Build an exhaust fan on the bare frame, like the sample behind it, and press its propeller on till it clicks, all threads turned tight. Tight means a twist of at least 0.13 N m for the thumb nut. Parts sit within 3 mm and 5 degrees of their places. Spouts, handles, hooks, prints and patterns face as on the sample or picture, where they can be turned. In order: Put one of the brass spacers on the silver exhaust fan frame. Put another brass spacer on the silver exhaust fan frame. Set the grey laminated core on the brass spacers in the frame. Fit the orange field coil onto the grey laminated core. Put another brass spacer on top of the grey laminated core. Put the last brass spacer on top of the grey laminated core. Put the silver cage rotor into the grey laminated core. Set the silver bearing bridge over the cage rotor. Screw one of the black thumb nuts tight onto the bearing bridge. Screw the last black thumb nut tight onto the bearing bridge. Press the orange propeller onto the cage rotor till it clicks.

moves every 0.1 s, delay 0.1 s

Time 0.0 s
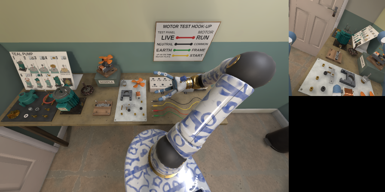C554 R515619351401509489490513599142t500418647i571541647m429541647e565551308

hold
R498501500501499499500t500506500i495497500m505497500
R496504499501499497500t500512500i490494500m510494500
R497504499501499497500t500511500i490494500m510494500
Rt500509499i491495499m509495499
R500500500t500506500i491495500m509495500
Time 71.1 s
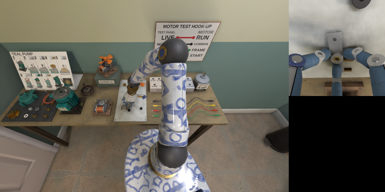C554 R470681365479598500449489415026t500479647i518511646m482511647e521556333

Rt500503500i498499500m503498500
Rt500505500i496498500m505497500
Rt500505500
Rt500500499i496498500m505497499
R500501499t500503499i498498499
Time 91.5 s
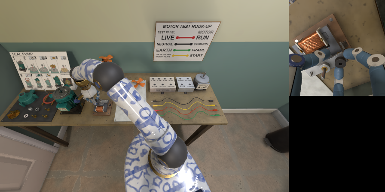C554 R414665363500600500451500587028t500479646i519511647m480513647e470565318

R500500524
R490501513m500499500
R481500495
R483499486t500501500
R493500486
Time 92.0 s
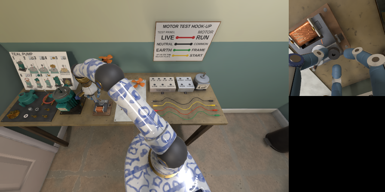C554 R410665367501600500450501587029t500476647i519511647m481511647e467570320

R510500487
R521500489
R517500503m501495499
R507500519m501491499
R497500520m500498500
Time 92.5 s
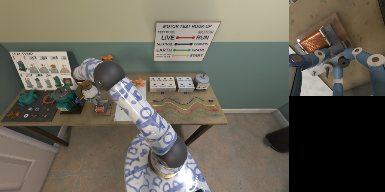C554 R415665365500600500450500587028t500479647i521509647m481512647e470566320

R493500512i496502499
R494500499i496503499
R496498489500497500500t500501499i498500499m501499499
R497499490500483500500t500505498i494498498m506497497
R499499497500469500500t500508497i491495496m510495496
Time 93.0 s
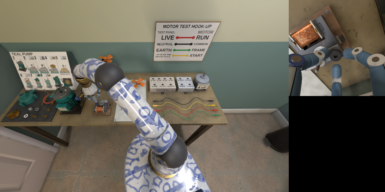C554 R412665366501600500446501584026t500479646i518511646m482510646e469568320

R501500500500464500500t500510496i488493494m512493494
R501500500500467500500t500498502i503502502m497502502
R500499500500480500500t500496502i506502503m496503502
R500499500500493500500t500495502i507502503m496505502
Rt500498500i503501501m498503501
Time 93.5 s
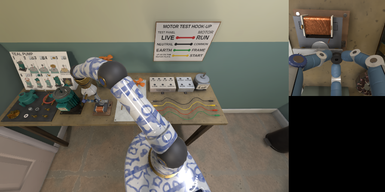C554 R412665366501600500411501546023t500480647i517510646m483509646e471568322

Rt500503500i498499500m502499500
Rt500506500i495497500m504497500
Rm504497500
Rt500504500i495497500m504497500
Rt500506497i493496496m507496496
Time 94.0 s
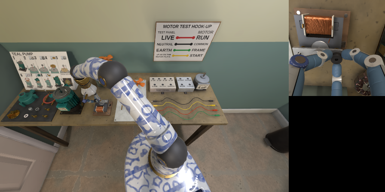C554 R412665366501600500411501546018t500483647i514508647m485509647e471568322

Rt500511494i487493492m513492492
Rt500511493i487493491m514492491
Rt500510495i489493493m512493493
Rt500512494i487492492m514492492
R500499500t500515492i483490489m518490489
Rt500516492i482490488m519489488
hold
Ri482489488
hold
R500498500
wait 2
R500498499500511500500i482490489m518489488
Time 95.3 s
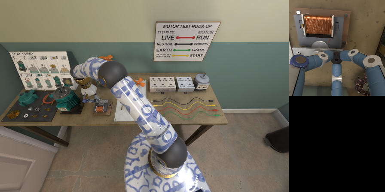C554 R412665366501600500411501546014t500485646i513507645m487508646e471568322

R500498499500522500500t500517491i481489488m519488487
R500498500500526500500
R500498499500526500500t500518490i478488485m521486485
R500498499500526500500t500521488i475487482m523485483
R499498500500526500500i473487481m524483481
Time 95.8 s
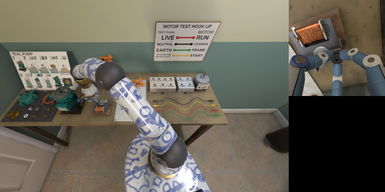C554 R413665365501600499441501581014t500485646i514505646m488509645e469568320

R499498500500526500500t500519489i475490484m520484484
R500498500501526500500t500520488i474492483m520482483
R500498500501526501500t500521488i472493483m520480483
R500498500500526501500
R500498500500526500500i472493482m521479482
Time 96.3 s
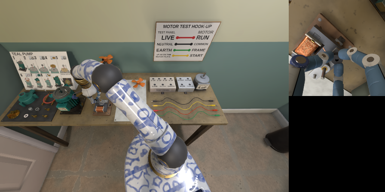C554 R412665365500600499488501599013t500486646i514503645m489510645e467567317

R499498500500524500500
R500498500500514500500i471494482m520478482
R500498500500505500500
hold
Ri471495482m519477482
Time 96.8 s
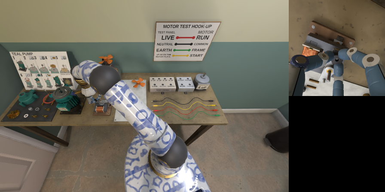C554 R412665365500600499511501599013t500486645i514503645m489510645e466568316

R500498500501498500500t500515491i479493487m517485487
R500498500501487500500t500505498i492499497m505493497
R500498500500475500500t500499500i501500500m500501500
R500498500500462500500t500499500i501500500m499501500
R500499500500456500500t500499499i502500499m500501499
